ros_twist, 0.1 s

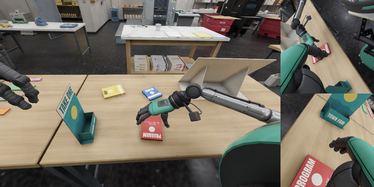R 348 -205 70, -1 12 -99, 44 89 10, 96, tips 15 -20 119, 21 113 121, 4 113 122, -12 114 118, -28 109 99. L 352 155 342, 4 4 -100, 37 93 5, 96, tips 16 13 123, 23 -104 125, 6 -106 125, -10 -40 66, -22 -39 60. Base. Camera 115 -33 492, 69 -31 -66, -38 -92 3

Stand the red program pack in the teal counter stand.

right_twist: {linear: {x: -0.008, y: -0.015, z: -0.022}, angular: {x: -0.31, y: -0.02, z: -0.07}}
right_gripper: {position: 0.096}
right_thumb: {thumb_x: 0.000, thumb_y: 0.000, thumb_z: 0.000}
right_index: {index_x: 0.000, index_y: 0.000, index_z: 0.000}
right_middle: {middle_x: 0.000, middle_y: 0.000, middle_z: 0.000}
right_ring: {ring_x: 0.000, ring_y: 0.000, ring_z: 0.000}
right_little: {little_x: 0.000, little_y: 0.000, little_z: 0.000}
left_twist: {linear: {x: 0.000, y: 0.000, z: 0.000}, angular: {x: 0.00, y: 0.00, z: 0.00}}
left_gripper: {position: 0.096}
left_thumb: {thumb_x: 0.000, thumb_y: 0.000, thumb_z: 0.000}
left_index: {index_x: 0.000, index_y: 0.000, index_z: 0.000}
left_middle: {middle_x: 0.000, middle_y: 0.000, middle_z: 0.000}
left_ring: {ring_x: 0.000, ring_y: 0.000, ring_z: 0.000}
left_little: {little_x: 0.000, little_y: 0.000, little_z: 0.000}
cmd_vel: {linear: {x: 0.000, y: 0.000}, angular: {z: 0.00}}
